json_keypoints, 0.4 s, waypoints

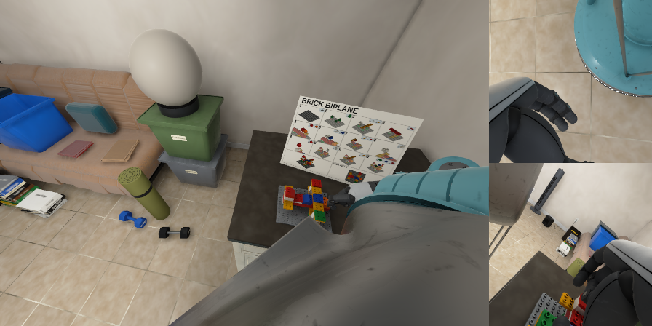R 107 -375 1066, 12 25 -96, 69 68 26, 27, tips 17 18 106, 16 76 108, 6 44 74. L -75 280 553, -69 6 -72, -73 -3 69, 52, tips 15 -13 124, 21 -80 125, 4 -80 125. Base. Head -34 49. Camera 96 -44 1494, 54 -37 -75, -57 -82 0
{"right": {"points": [92.7, -404.7, 1181.6, 90.7, -391.2, 1060.1, 123.4, -359.2, 1072.3], "thumb": [16.5, 17.7, 106.3], "index": [16.1, 76.3, 107.8], "middle": [6.3, 43.8, 74.0]}, "left": {"points": [7.1, 272.5, 639.5, -101.4, 279.0, 577.3, -49.1, 281.2, 528.0], "thumb": [15.4, -13.4, 124.0], "index": [21.1, -80.0, 125.1], "middle": [4.2, -80.5, 124.8]}, "base": [0.0, 0.0, 0.000], "head": [-0.602, 0.849]}

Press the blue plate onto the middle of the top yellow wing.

{"done": true}
